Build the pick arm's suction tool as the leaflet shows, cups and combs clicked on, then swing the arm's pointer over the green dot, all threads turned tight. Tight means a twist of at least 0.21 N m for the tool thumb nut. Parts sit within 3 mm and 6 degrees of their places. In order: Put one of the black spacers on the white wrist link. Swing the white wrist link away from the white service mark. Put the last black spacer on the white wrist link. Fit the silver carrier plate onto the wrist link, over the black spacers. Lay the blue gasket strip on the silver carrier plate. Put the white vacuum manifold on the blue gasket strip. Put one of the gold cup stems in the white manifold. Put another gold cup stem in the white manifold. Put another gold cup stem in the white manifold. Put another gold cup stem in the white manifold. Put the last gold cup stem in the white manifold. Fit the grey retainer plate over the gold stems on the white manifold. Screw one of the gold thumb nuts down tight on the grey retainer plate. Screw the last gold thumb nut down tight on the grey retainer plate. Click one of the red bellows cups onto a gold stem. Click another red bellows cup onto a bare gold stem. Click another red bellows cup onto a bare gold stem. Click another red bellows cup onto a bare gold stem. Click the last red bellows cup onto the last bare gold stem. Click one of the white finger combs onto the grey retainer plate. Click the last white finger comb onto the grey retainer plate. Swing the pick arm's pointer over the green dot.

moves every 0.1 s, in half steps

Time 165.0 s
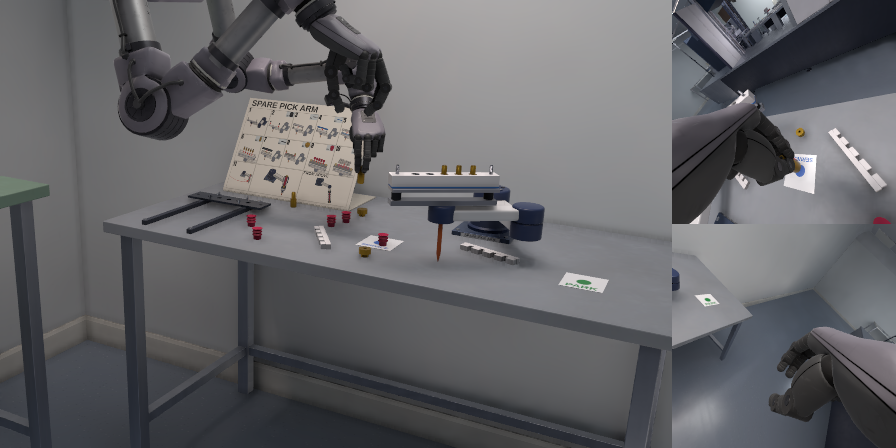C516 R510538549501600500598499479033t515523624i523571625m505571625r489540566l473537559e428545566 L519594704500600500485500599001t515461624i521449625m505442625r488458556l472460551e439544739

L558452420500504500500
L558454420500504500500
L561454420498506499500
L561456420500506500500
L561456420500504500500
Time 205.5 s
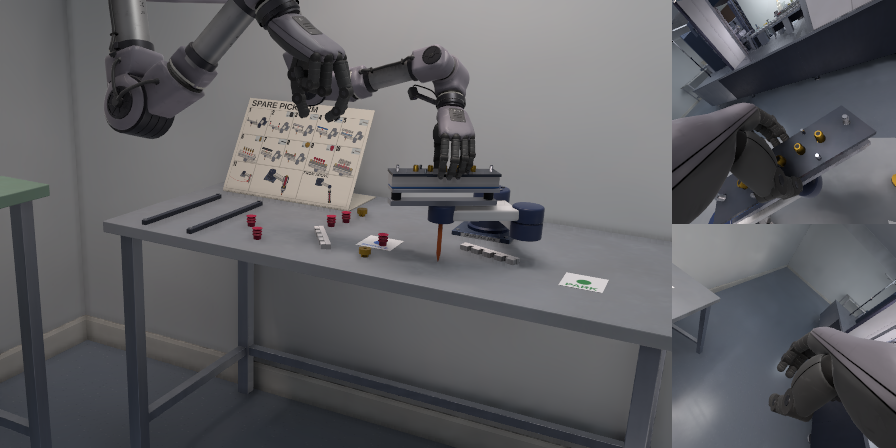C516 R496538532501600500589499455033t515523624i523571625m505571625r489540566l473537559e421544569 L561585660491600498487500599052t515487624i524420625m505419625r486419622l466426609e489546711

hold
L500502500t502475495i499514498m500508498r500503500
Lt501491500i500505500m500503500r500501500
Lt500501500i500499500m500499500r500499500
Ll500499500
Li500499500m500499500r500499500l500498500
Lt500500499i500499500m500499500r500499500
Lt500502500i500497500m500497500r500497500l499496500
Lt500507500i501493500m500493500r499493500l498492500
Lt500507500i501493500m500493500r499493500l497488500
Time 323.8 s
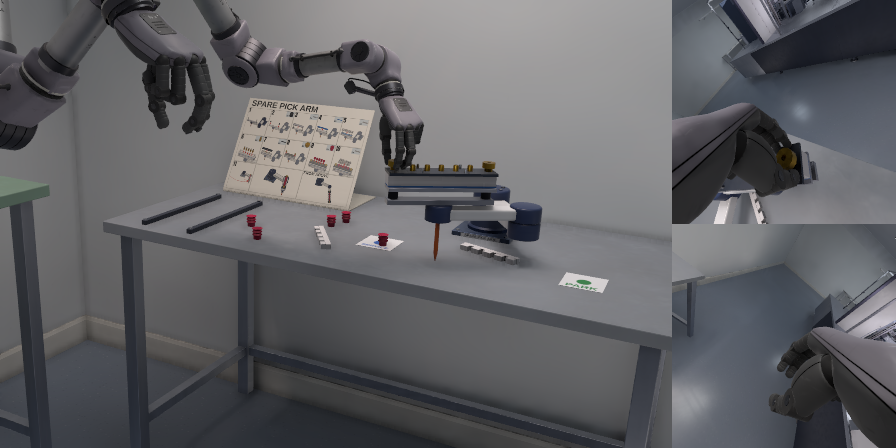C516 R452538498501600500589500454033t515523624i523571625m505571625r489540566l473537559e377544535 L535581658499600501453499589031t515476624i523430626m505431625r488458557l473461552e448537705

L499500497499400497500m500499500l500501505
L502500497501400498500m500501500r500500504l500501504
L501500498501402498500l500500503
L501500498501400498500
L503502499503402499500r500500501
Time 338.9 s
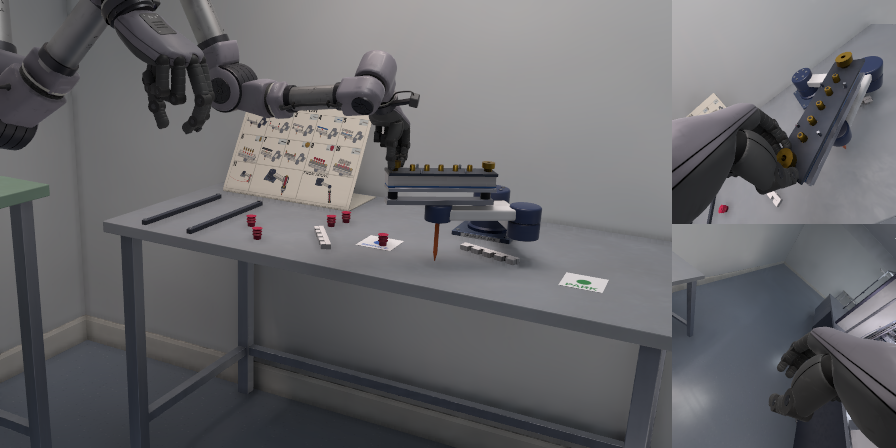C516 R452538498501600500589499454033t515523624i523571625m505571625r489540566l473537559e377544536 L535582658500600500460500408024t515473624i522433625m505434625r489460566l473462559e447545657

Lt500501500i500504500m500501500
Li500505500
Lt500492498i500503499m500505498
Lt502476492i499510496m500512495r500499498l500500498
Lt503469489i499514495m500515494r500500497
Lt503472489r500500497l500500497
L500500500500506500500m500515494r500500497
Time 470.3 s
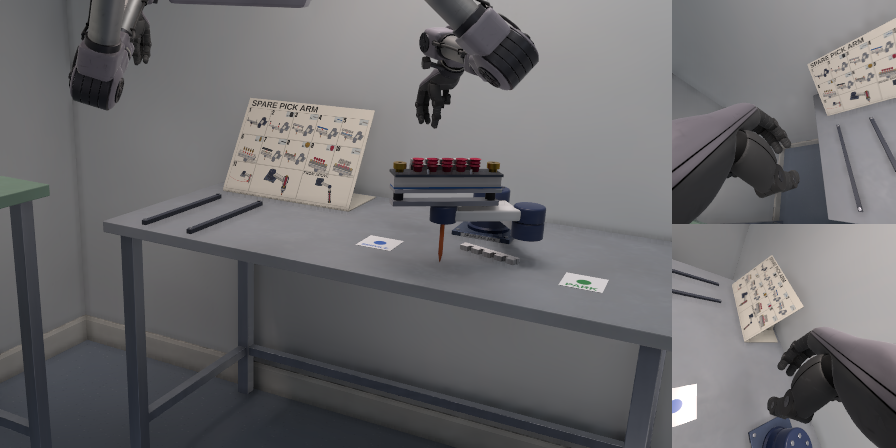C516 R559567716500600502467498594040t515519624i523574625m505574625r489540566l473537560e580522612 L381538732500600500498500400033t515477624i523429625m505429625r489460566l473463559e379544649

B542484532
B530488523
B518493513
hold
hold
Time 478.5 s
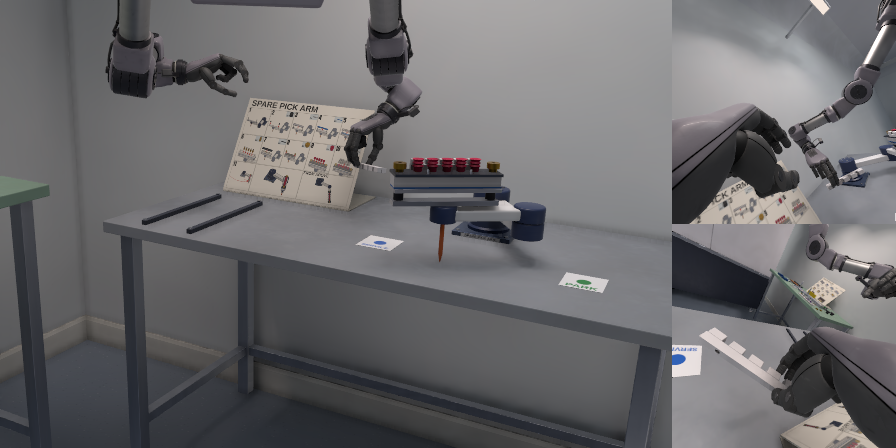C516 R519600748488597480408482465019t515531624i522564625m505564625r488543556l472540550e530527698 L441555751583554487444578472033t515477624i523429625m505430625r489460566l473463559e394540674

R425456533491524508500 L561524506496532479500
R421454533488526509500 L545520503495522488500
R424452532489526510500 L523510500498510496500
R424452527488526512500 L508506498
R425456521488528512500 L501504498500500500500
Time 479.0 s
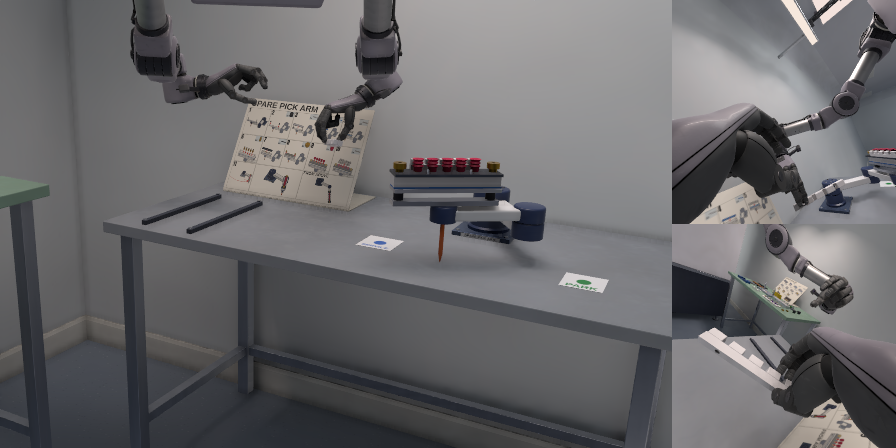C516 R498587756475593474405472489019t514531623i522564625m505564625r488543556l472540550e524528698 L451558750585544471449584479033t515477624i523429625m505430625r489460566l473463559e402532687

R426454524490528513500
R428454520492528514500
R428454516492528514500
R427456513492528514500
R435460513492526514500
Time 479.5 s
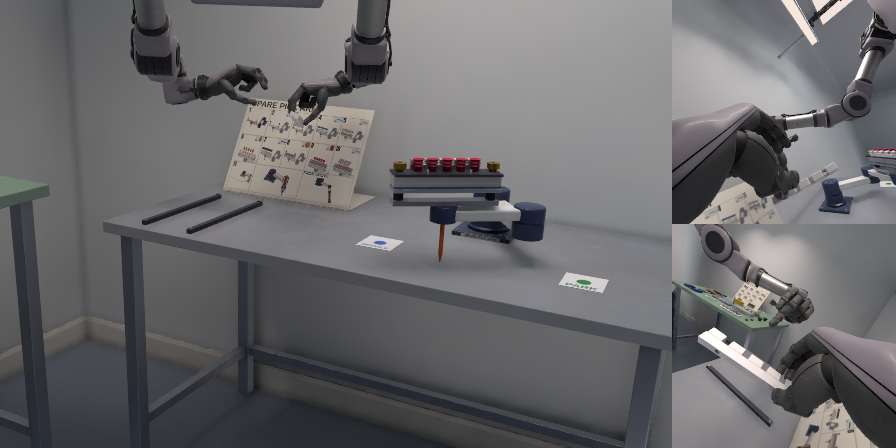C516 R477574761458587476409461517019t514531623i522564625m505564625r488543556l472540550e518533692 L451558751585544471450584479033t515477624i523429625m505430625r489460566l473463559e402531687

R446466510495522513500
R462474506497516510500
R478488501497508505500
R490494501499504502500
hold
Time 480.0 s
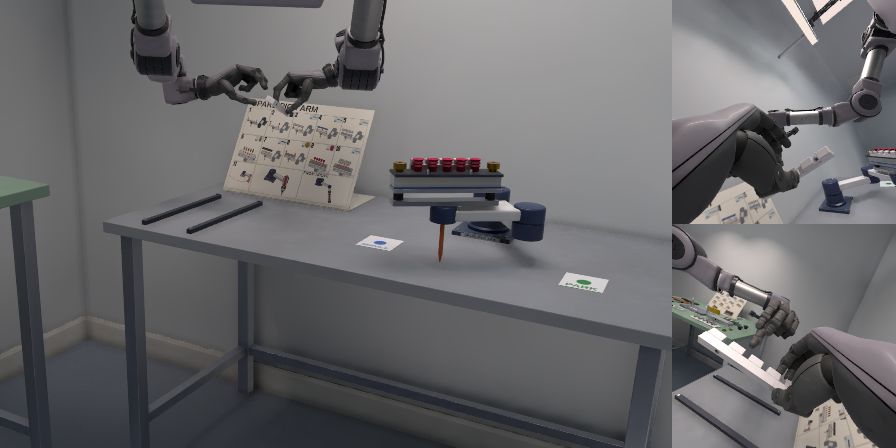C516 R468568762450584478415456530019t514531623i522564625m505564625r488543556l472540550e514536688 L451558751585544471450584479033t515477624i523429625m505430625r489460566l473463559e402531687

R500500500
hold
hold
L509508501498502499500
L520514498498504496500
L530516497499504495500
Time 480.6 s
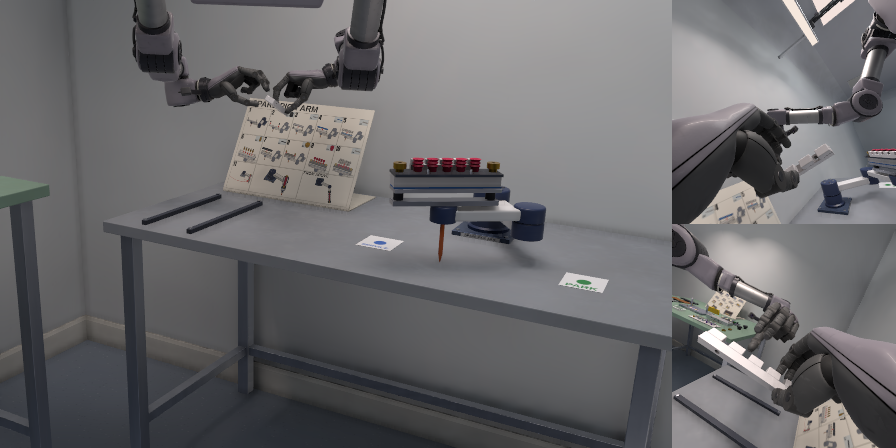C516 R468568762449584478415456530019t514531623i522564625m505564625r488543556l472540550e514536688 L453560750585543470450584479033t515477624i523429625m505430625r489460566l473463559e403530690

L535518492498502496500
L528516491
L523512493
L514508496
L508504498
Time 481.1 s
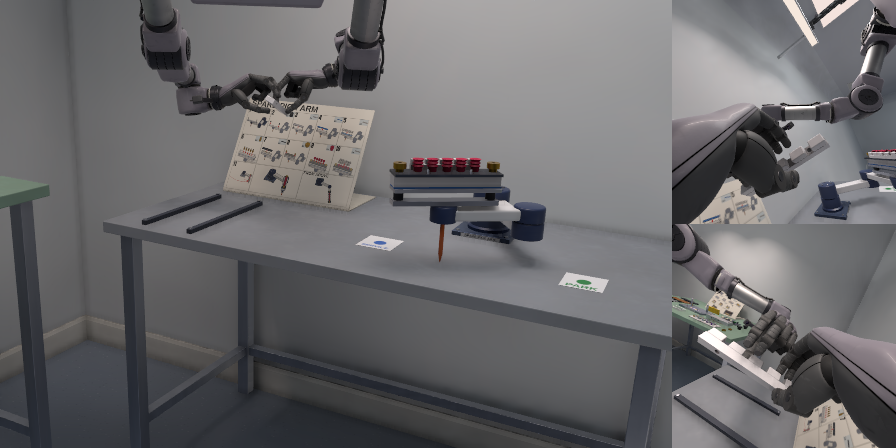C516 R468568762449584478415456530019t514531623i522564625m505564625r488543556l472540550e514536688 L460564749586541468452585478033t515477624i523429625m505430625r489460566l473463559e407528691

hold
hold
L500500500
Lt500497500i500503500m500503500
Lt500496500i500505500m500504500
Rt504524491m500486494 Lt500496500i500505500m500504500
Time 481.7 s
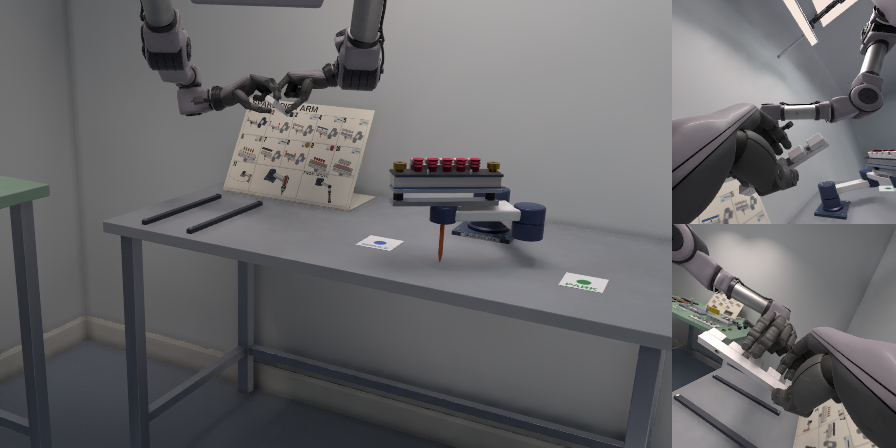C516 R468568762449584478415456530019t514531623i522564625m505564625r488543556l472540550e514536688 L461564748586541469452585478028t515475624i522432625m505432625r489460566l473463559e407529691

Lt500496500i500505500m500504500
Lt500496500i500505500m500504500
Li500505500m500504500
Lt500496500i500505500m500504500
Li499505500m500504500
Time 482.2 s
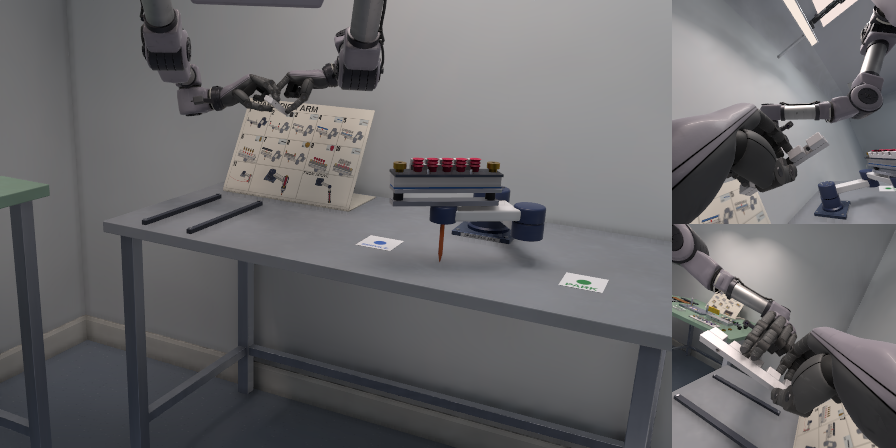C516 R468568762449584478415456530019t515531624i522564625m505564625r488543556l472540550e514536688 L461564748586541469452585478016t515470624i522440625m505438625r489460566l473463559e407529691

Lt500496500i499505500m500504500
Lt500496500i499506499m500504500
Lt500496500m500504500
Lt500501500i500501499m500504500
Lt501496499i500503499m500501499
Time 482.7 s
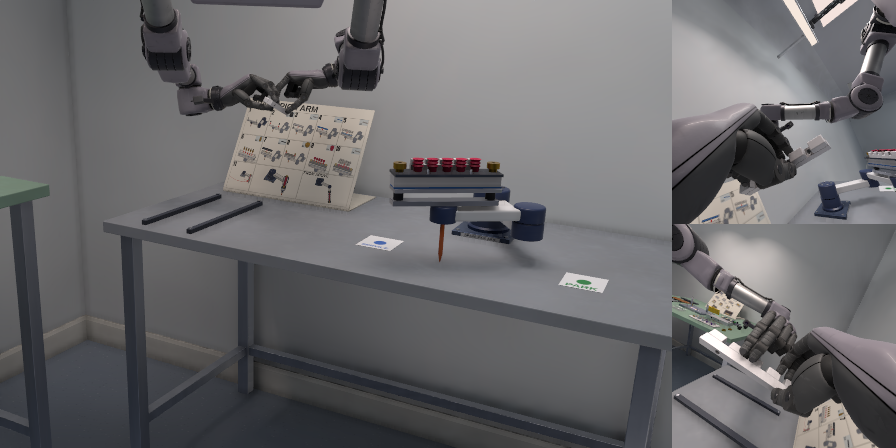C516 R468568762450584478415456530019t515531624i522564625m505564625r488543556l472540550e514536688 L461564748586541469452585478009t514468625i521444625m505443625r489460566l473463559e407529691

Lt502488496i500506498m500504498r500500498l500499499
Lt502480493i499509497m500506496r500500497l500500497
Lt502479493i499511496m500508496
Lt502481493r500500497l500500498
Lm500508496r500500497l500500498
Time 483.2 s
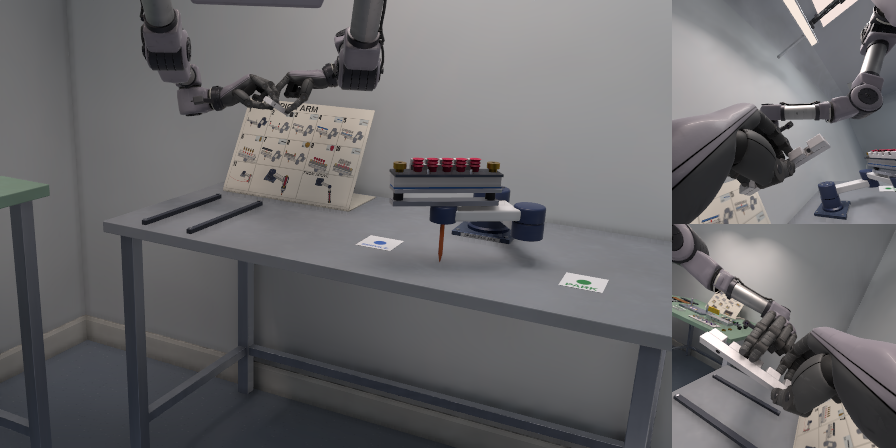C516 R468568762449584479415456530019t515531624i522564625m505564625r488543556l472540550e514536688 L461564748586541469452585478005t514464624i521444625m505443625r489460562l473463556e407529691

Lt502488496i499508497m500505497l500500498
Lr500499497l500500498
Ll500499498
Rt501512496i500494498m500493497 Lr500499497l500499498
Rt500499500i500499500m500499500
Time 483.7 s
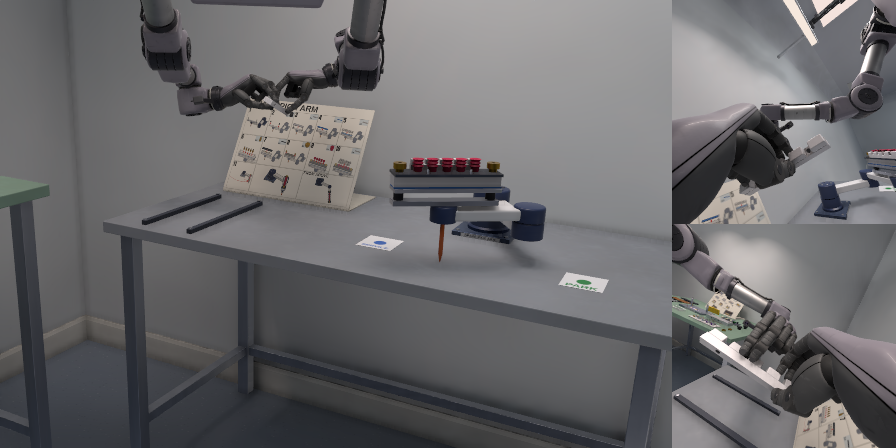C516 R468568762449584478415456530019t515530624i522565625m505564625r488543556l472540550e514536688 L461564748586541469452585478006t514465624i521444625m505443624r488458557l473462553e407529691

Ri500501500m500501500
Lm500505498r500499499l500499499
Rt500501500i500501500m500501500 L500500500
Rt500500499i500501500m500501500
Rt500496500i500505500m500505500 Ll500499499
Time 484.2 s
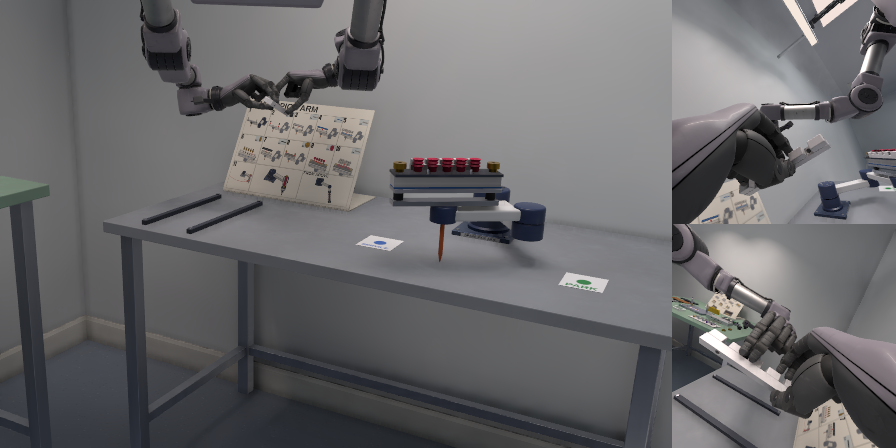C516 R468568762449584478415456530024t515528624i522567625m505566625r488543556l472540550e514536688 L461564748586541469452585478006t514465624i521444625m505443625r488457556l472461552e407529691

Rt500494500m500506500r500498505l500499504
Ri500504500m500504500r500497506l501497505
Rr500498508l501498506
R503494502i500500501l500499505 L496500500502500501500
R510484503r500500504 L486498496502500504500
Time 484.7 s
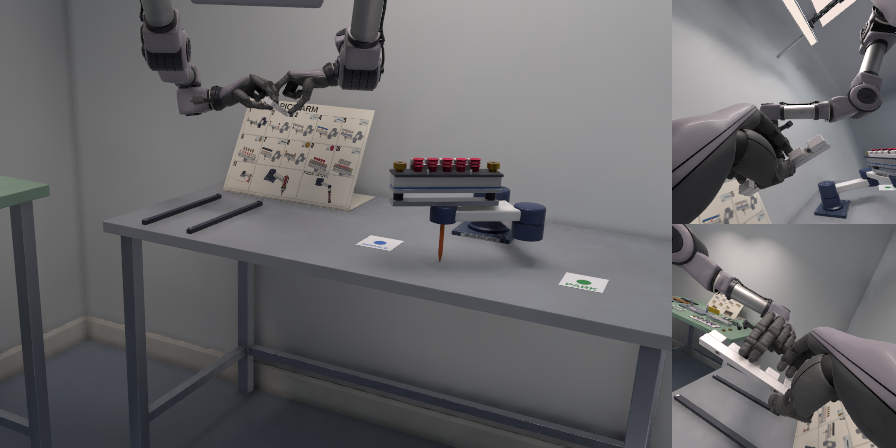C516 R468567763449584478415456530034t515522624i523572626m505571625r489540564l473537558e514536689 L460564748585542469451585479006t515465624i521444625m505443625r488457556l472460551e407529691

R520468509i500499500l500500502 L469498494504500509500
R530452513l500500501 L453496489506498517500
R542444511501506498500 L436494486507496523500
R551452500504518493500 L426494480509496524500
R555464488504526489500 L420496479508498526500t502486495i499509496m500506497
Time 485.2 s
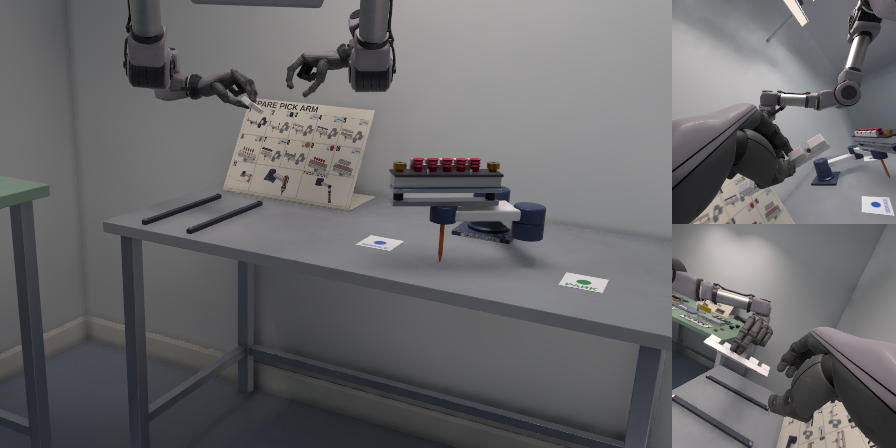C516 R479555765451586485416459536034t515522624i523571625m505571625r489540566l473538559e521536688 L444563745576559474436575483006t515465624i521444625m505443625r488457556l472460551e400538679

R558468483503530488500 L415496478509498528500t502484494i499510496m500507497
R557472482501532487500 L421494481510498527500t503482494i499511496m500508497
R557474482502532485500 L421496481510498527500
R555476481502532485500 L420498479509498528500
R556476484499534486500 L417498479509496528500t502481493i499510496m500507496
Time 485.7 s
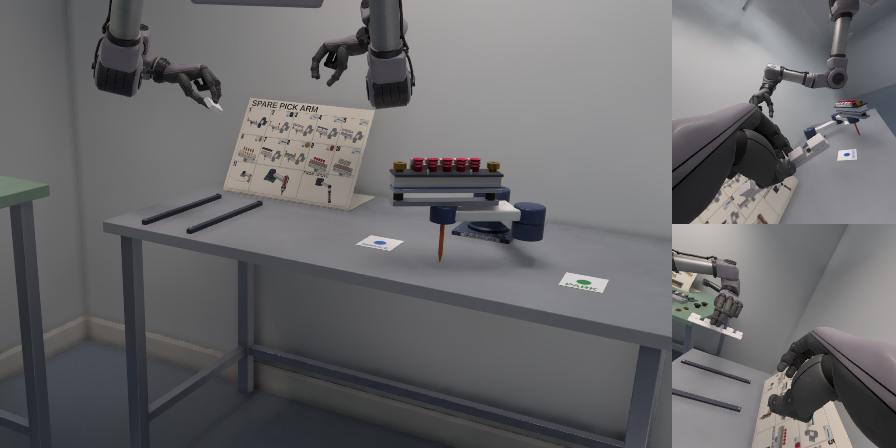C516 R495548760461592500426469560034t515522624i523571625m505571625r489540566l473538559e531543675 L421563739558579482419557487005t515465624i521445625m505444625r488457556l472460551e385540669

R556478484499534486500 L419496480509496528500
R556478484497534485500 L419498480509498528500
R552480482497532485500 L421500481509498528500
R554480483496532484500 L419500480509496528500
R553482485495532485500 L422500480507496527500
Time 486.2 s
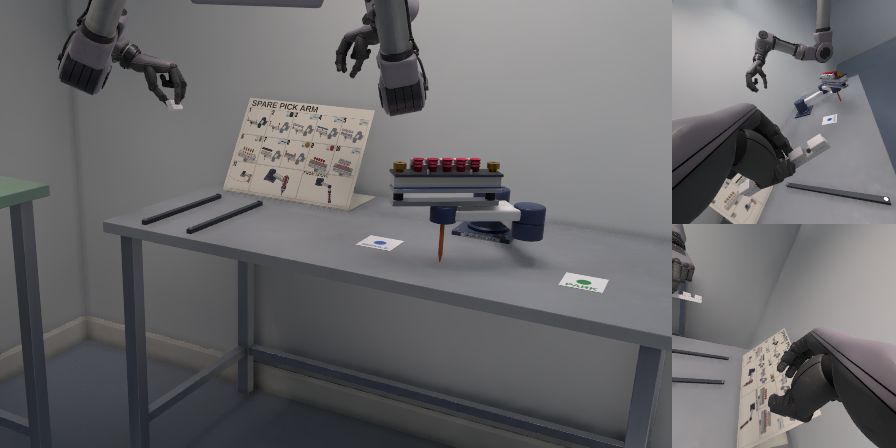C516 R511542756475597508445479581034t515522624i523571625m505571625r489540566l473538559e538545667 L398563734535593491407534487005t514465624i521445625m505444625r488457556l472460551e370538660

R555482486495534485500 L419502480506498529500t502484495i499509497m500506497
R554484483493532484500 L421504481508498530500t502482493i499510496m500507496
R554486483492532486500 L419506480508498530500t502484494i499509496m500506497
R553488485490534485500 L420508479507498527500t502486496i499508497
R555488486490534485500 L423512481507496527500t502487496m500505498
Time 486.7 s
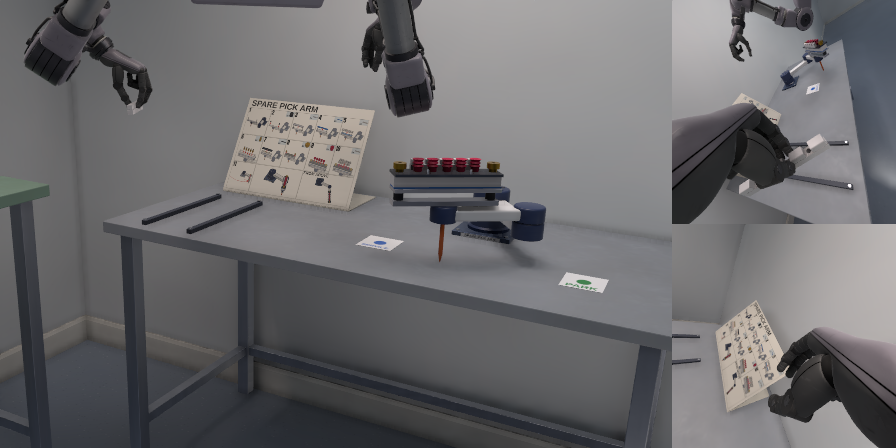C516 R525538752489599508469489594034t515522624i523571625m505571625r489540566l473538559e541545665 L377565729512599498402511487006t514465624i521445625m505444624r488457556l472460551e357532651

R553490485489532487500 L438514487505496524500
R555496486488532488500 L467514493504498514500
R545500489490528489500 L489510496501500505500t502485495i499509497m500506497
R527506493492518493500 L496504500t502487495i499508497
R511508497
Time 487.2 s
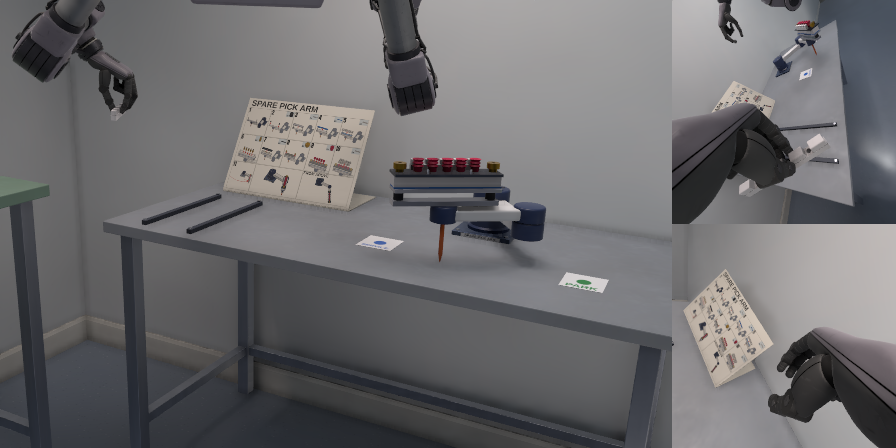C516 R537537749499600500494499600034t515522624i523571625m505571625r489540566l473538559e543544666 L368568727500600500401500485006t515465624i521444626m505443625r488457556l472460551e353530647

R504506500 Lt502487496
R502504501
L500500500
hold
hold
B499500498
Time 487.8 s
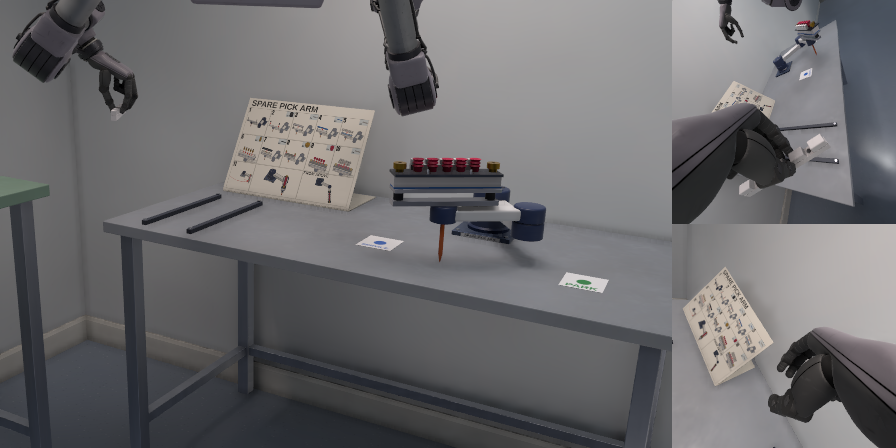C516 R538538749500600500494500600034t515522624i523571625m505571625r489540566l473538559e543544665 L368568727500600500401500485006t515465624i521445625m505444625r488457556l472460551e353530648

B498499494
B496498487
B494496480
B492494473
B491493466
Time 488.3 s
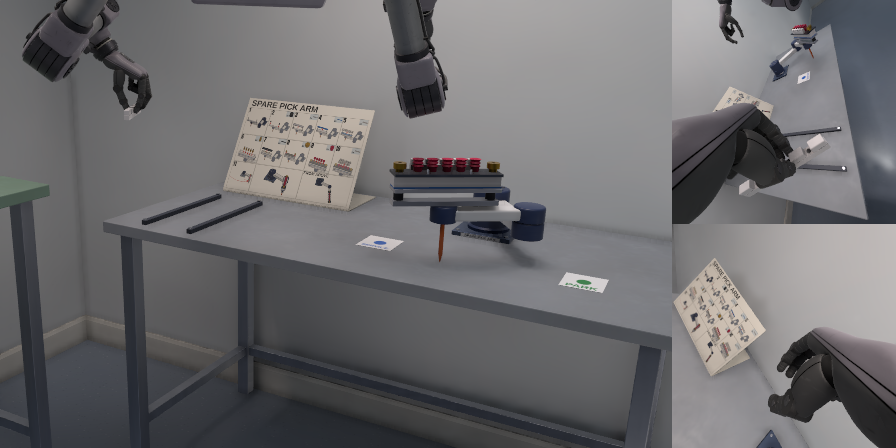C516 R548538740500600500501500600034t515522624i523571625m505571625r489540566l473538559e547544658 L378568731500600500400500492006t515465624i521445625m505444625r488457556l472460551e356530652

B489493461
B487492455
B485490448
B484489443
B482488439
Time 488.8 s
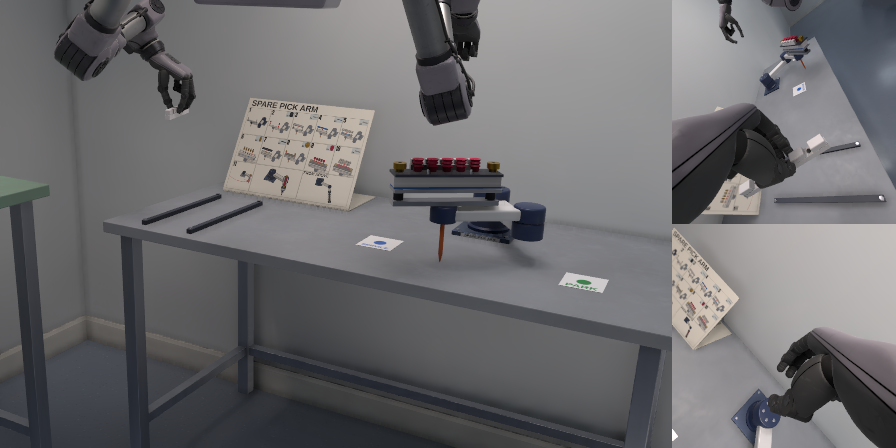C516 R574538715500600501520500598034t515522624i523571625m505571625r489540566l473538559e557544636 L405568738500600500401500511006t515465624i521445625m505444625r488457556l472460551e368530664

B481488434
B480487430
B479486427
B477486423
B477486422
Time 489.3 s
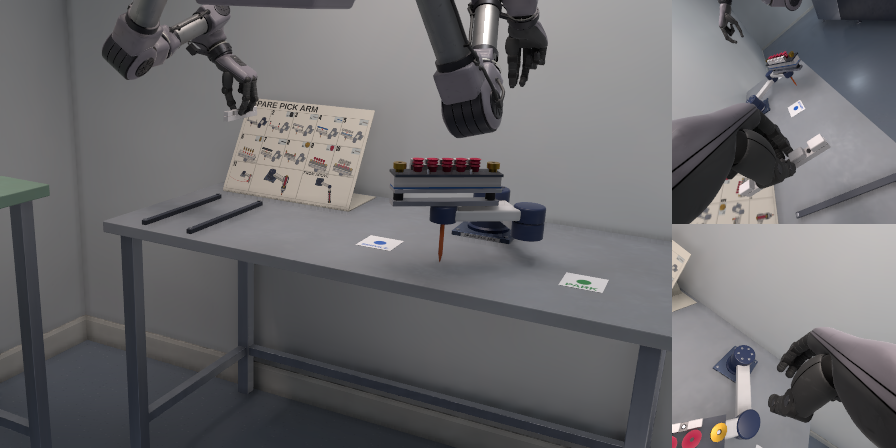C516 R602538669500600501546500589034t515522624i523571625m505571625r489540566l473538559e564544599 L445568738500600500408500538006t515465624i521445625m505444625r488457556l472460551e389530677

Lm500505498 B476485418
Lt501486495 B476485418
Lt501487496 B475485416
B475485415
R498500499 Lt502486495m500506497 B476485417
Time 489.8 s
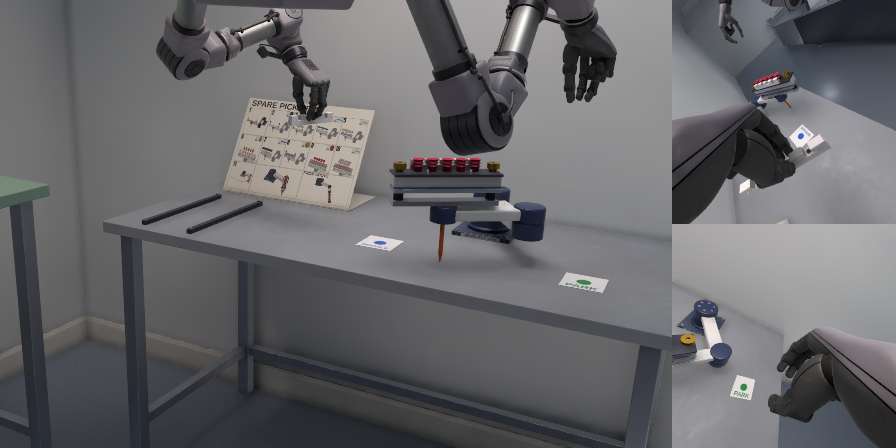C516 R617538611500600501572500570034t515522624i523571625m505571625r489540566l473538559e559544556 L489568725500600500424500565006t514465624i521445625m505443625r488457556l472460551e417530684

Lt502487495 B476485416
B476485417
Lt502486495 B477485421
Lt502487496 B477486423
B478486425
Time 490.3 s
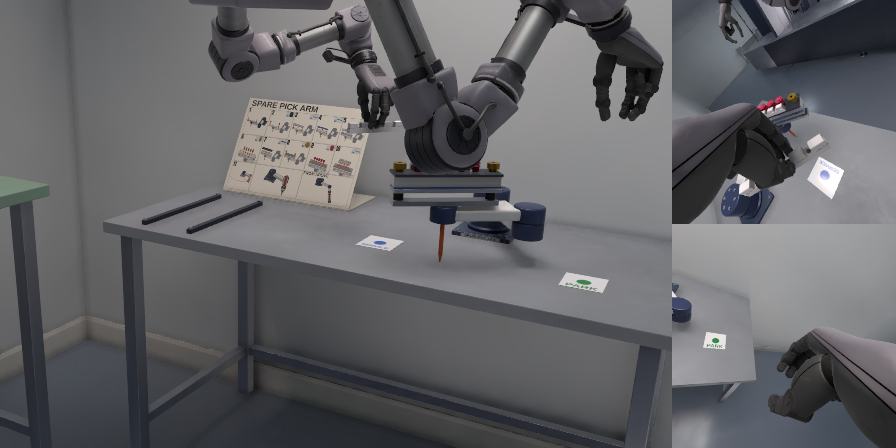C516 R613538552500600501589500545034t515522624i523571625m505571625r489540566l473538559e541544517 L526568700500600500447500585006t514465624i521445625m505444625r488457556l472460551e445530683

Lt502486495 B480487429
Lt502487496m500505498 B481488434
B482489438
B484489444
B486490449
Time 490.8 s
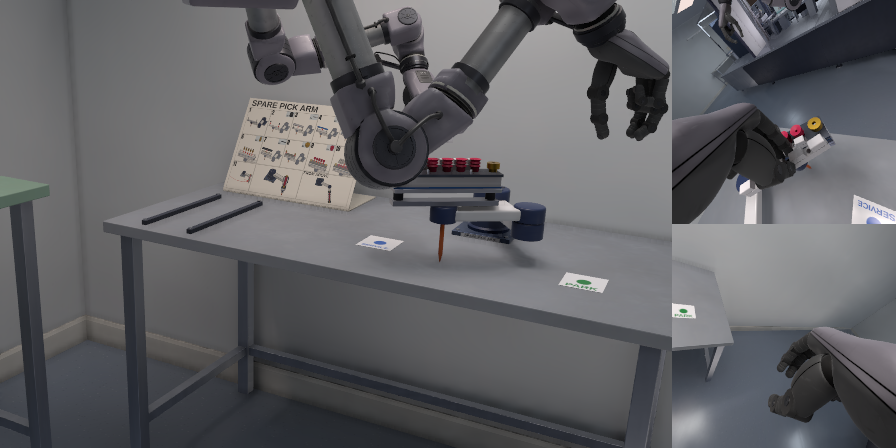C516 R598538509500600501597500522034t515522624i523571625m505571625r489540566l473538559e519544492 L549568673500600500469500595006t515465624i521445625m505444625r488457556l472460551e467530675

B487491455
B488492460
B490493466
B492495472
B494496479
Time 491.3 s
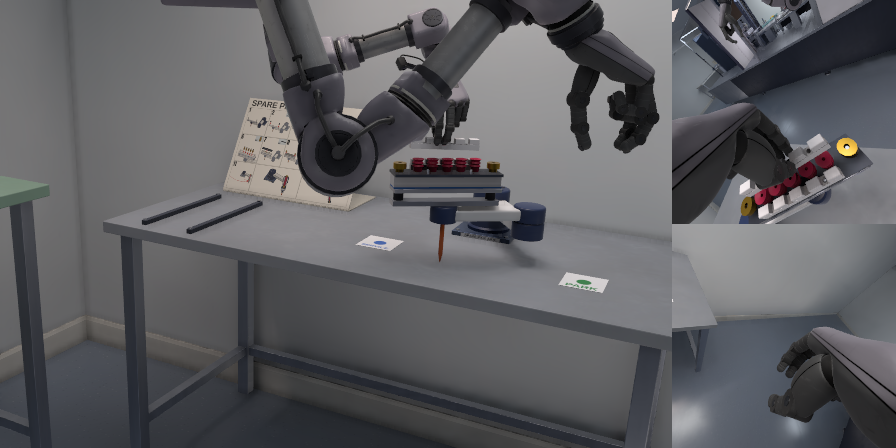C516 R586538487500600501600500509034t515522624i523571625m505571625r489540566l473538559e503544479 L558568656500600500482500598006t515465624i521445625m505444625r488457556l472460551e478530669

B497497486
B498499493
hold
hold
hold
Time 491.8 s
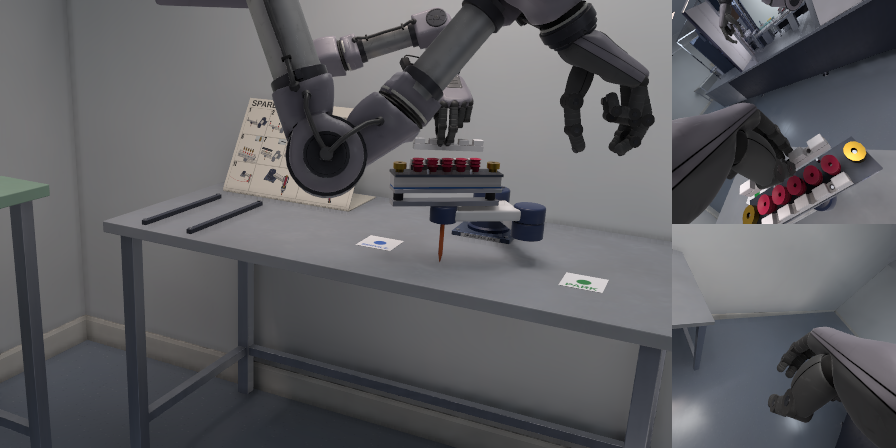C516 R583538484500600501600500507034t515522624i523571625m505571625r489540566l473538559e500544478 L559568654500600500484500599006t515465624i521445625m505444625r488457556l472460551e480530667

hold
hold
hold
L505508499
L509516496500502500500
L506514497
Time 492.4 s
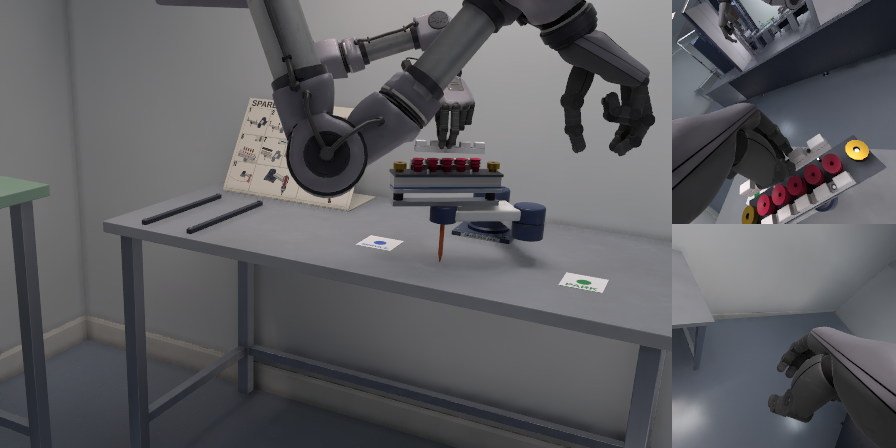C516 R583538484500600500600500507034t515522624i523571625m505571625r489540566l473538559e500544478 L560569653500600500484500599006t515465624i521445625m505444625r488457556l472460551e481531666

L503510499
hold
L500502500
hold
hold
hold
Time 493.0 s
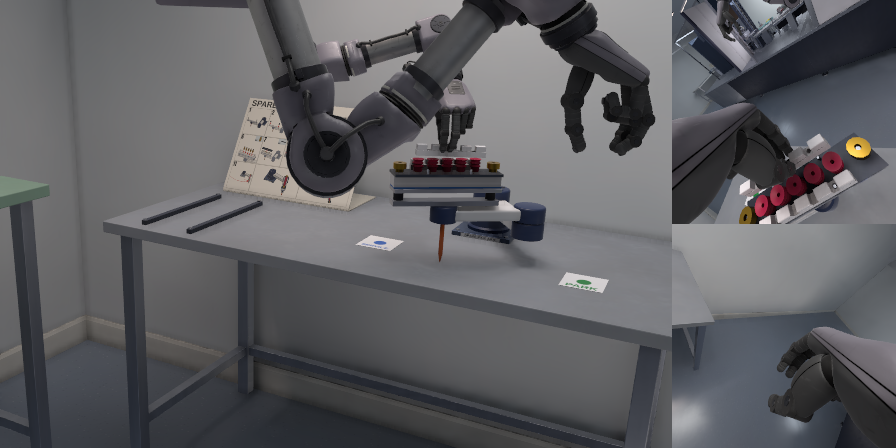C516 R584538484500600500600500507034t515522624i523571625m505571625r489540566l473538559e500544478 L561571653500600500485500599006t515465624i521445625m505444625r488457556l472460551e482532665

L499506497498498499500
L498510496497496498500
L498514499497496498500
L500516500
L500520500
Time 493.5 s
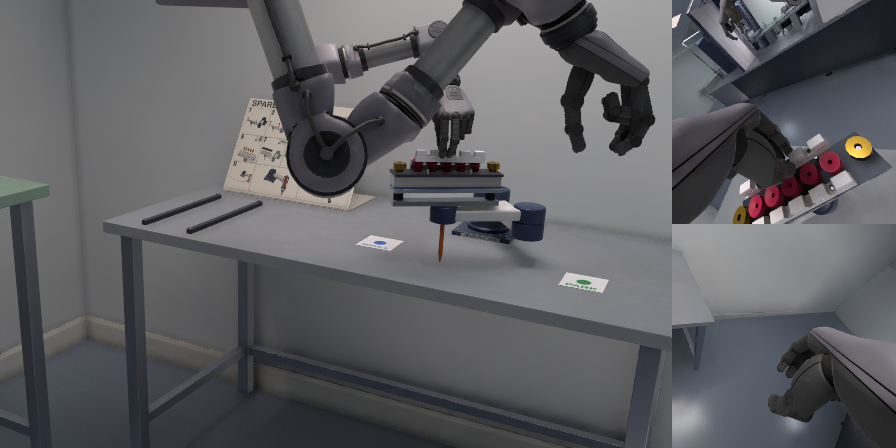C516 R584538484500600500600500507034t515522624i523571625m505571625r489540566l473538559e500544478 L560574653501600498482502598006t515465624i521445625m505444625r488457556l472460551e480533664

L500522500
L500518500
L500512500
L500510500
L500510500t501487496i499507497m500506497
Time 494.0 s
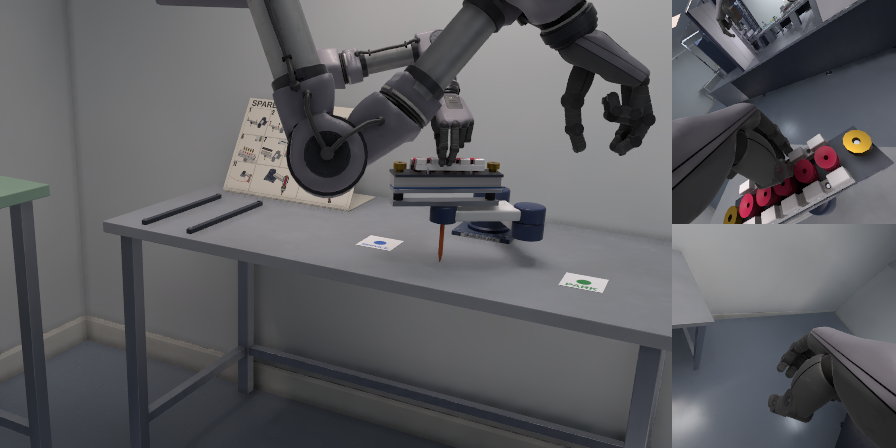C516 R584538484500600500600500507034t515522624i523571625m505571625r489540566l473538559e500544478 L560579653502600498482503598006t514465624i521444625m505443625r488457556l472460551e480534662

hold
L499504502
hold
Li499508497
Lt502484495i499510497m500508496
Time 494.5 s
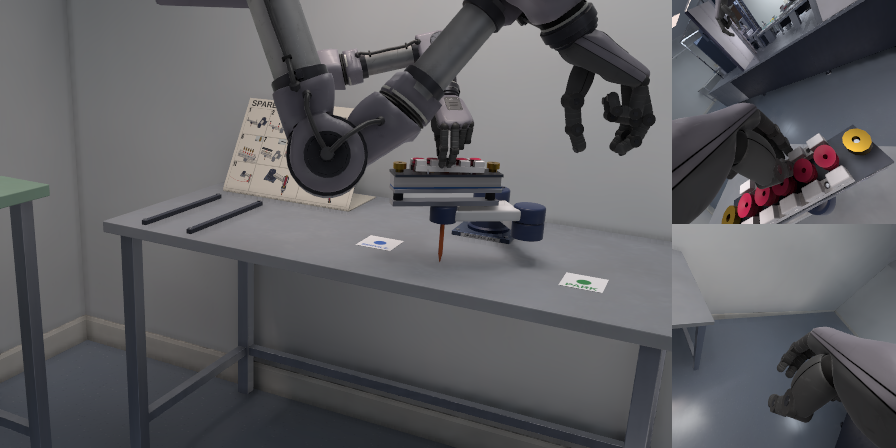C516 R584538484500600500600500507034t515522624i523571625m505571625r489540566l473538559e500544478 L560579653502600498482502598006t514465624i521444625m505443625r488457556l472460551e480534662

L498504499t502482494i499511496m500509495
L498510499
L499516502t503484494i499510496m500507497
L499520502t503482493m500508496
L497524501
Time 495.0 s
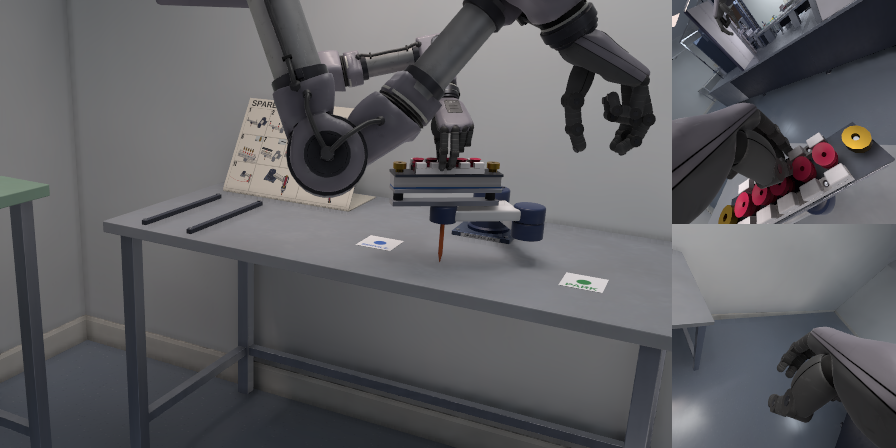C516 R584538485500600501600500507034t515522624i523571625m505571625r489540566l473538559e500544478 L561581653502600498482502598004t515463623i521444626m505443624r488457556l472460551e481535661

L497528501i499511496
L497528501
hold
hold
hold
L496516500
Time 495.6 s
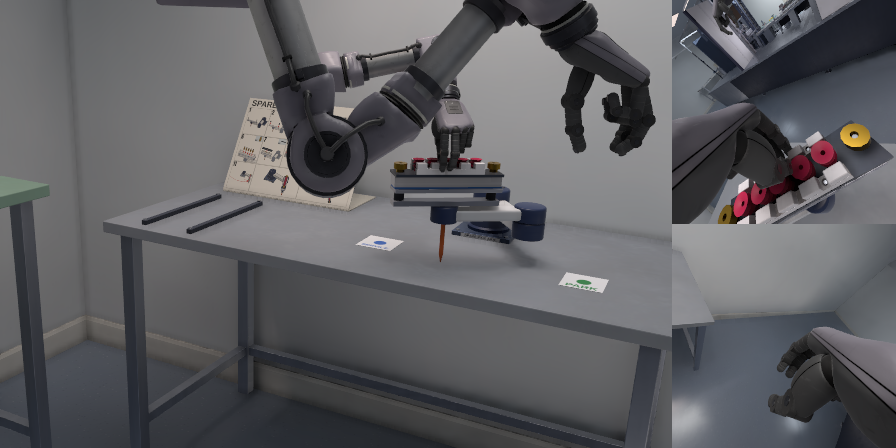C516 R584538485500600501600500507034t515522624i523571625m505571625r489540566l473538559e500544478 L561581653502600498483502598004t515462623i521443626m505443624r488457556l472460551e481535661

L494506499
L496500500
L496494500
L497494501
hold
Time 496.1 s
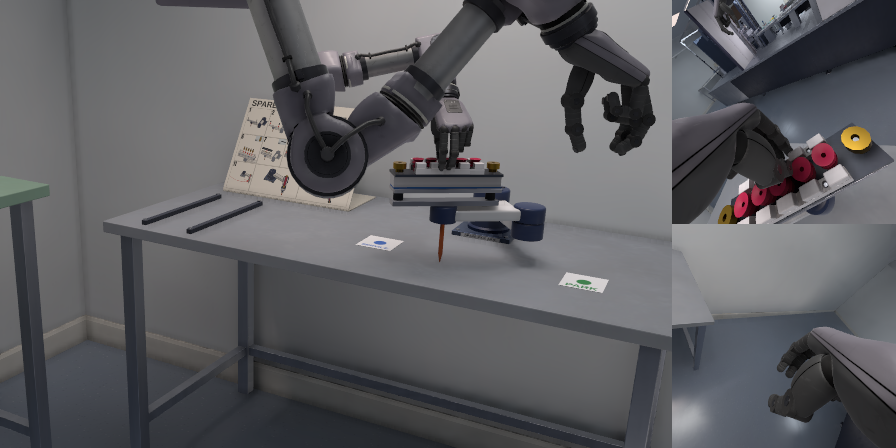C516 R584538484500600500600500507034t515522624i523571625m505571625r489540566l473538559e500545478 L560581653501600498482502598005t514464623i521444626m505443624r488457556l472460551e480535661

L500494500
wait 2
L500498500
L500500500
L499500497t502488496i500506497m500504498r500501502l500501502
L500500496t501498499i500498499m500498500r500502506l500501504
Lt501505501i501493500m500494501r500502508l501503506
Lt501506501i501492500m500493501r500502507l501502506
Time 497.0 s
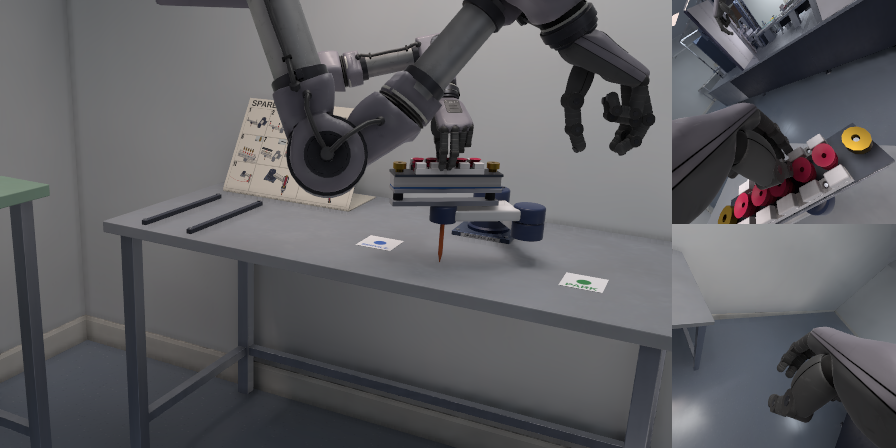C516 R584538484500600501600500507034t515522624i523571625m505571625r489540566l473538559e500544478 L560581653501600498482502598007t514465624i521443625m505442624r489459560l473461554e480535661

L499498497t501505501r500500504
L500492500t501504500i500498500m500498500r500500502l500500503
L499484502
L499476502t501502500
L494470503
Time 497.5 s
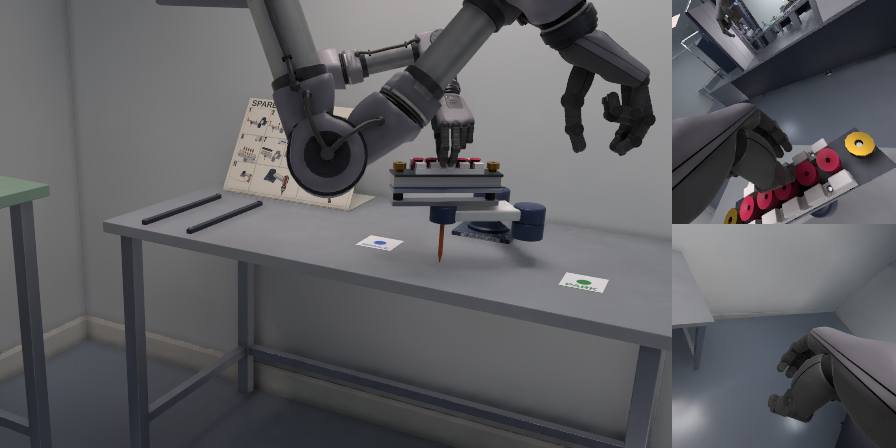C516 R584538484500600501600500507034t515522624i523571625m505571625r489540566l473538559e500544478 L561577652502600498482502598019t515470624i522436625m505436625r489460566l473463560e480534662

L485468503t501504500i500498500m500498500
L458472508502502501500t500506500i501494500m500494500
L431480511t500508500i501491500m500491500
L416494513501502503500t499509500i501490500m500490500
L417506512501504503500t500510500i501489500m500489500
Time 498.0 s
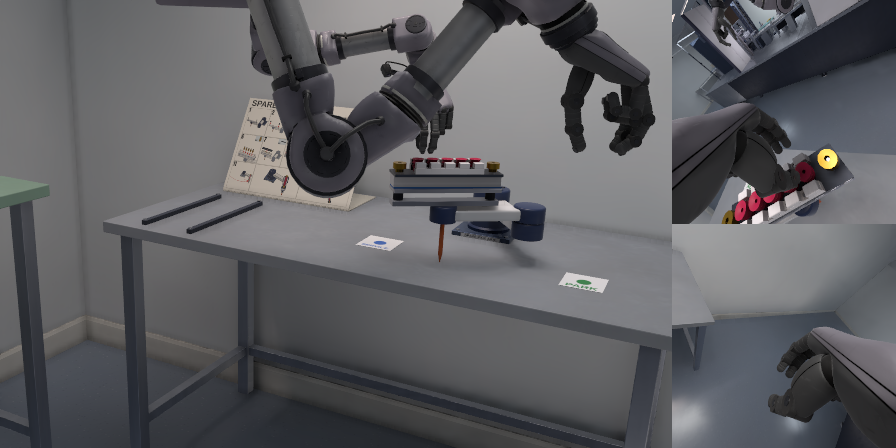C516 R584538484500600501600500507034t515522624i523571625m505571625r489540566l473538559e500544478 L549571654501600500483501599034t515478624i523429625m505429625r489460566l473463560e466524676

L442514508t500511500i501489500m500489500
L465516505t500511500i501489500m500489500
L485512503500500500500t500511500i501489500m500489500
L495508501
hold
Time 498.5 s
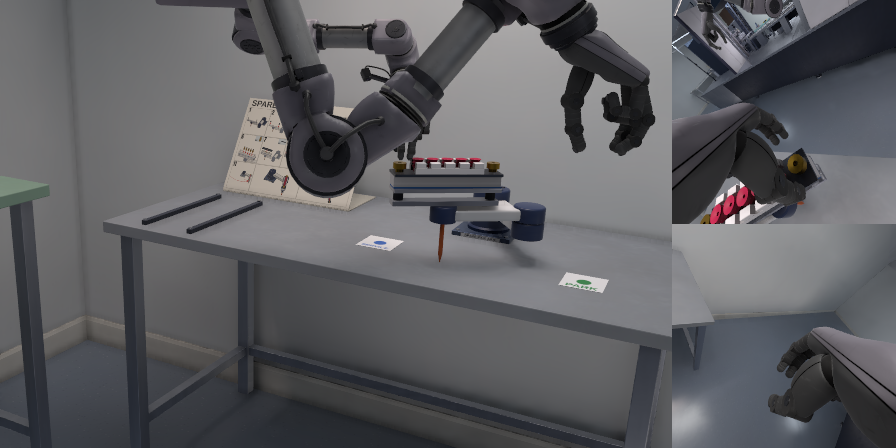C516 R583538484500600501600500507034t515522624i523571625m505571625r489540566l473538559e500544478 L538575655500600500485500599070t515495624i524411625m505411625r489460566l473463560e457516682

hold
hold
hold
L500514500499500502500
L500528500
L501538498
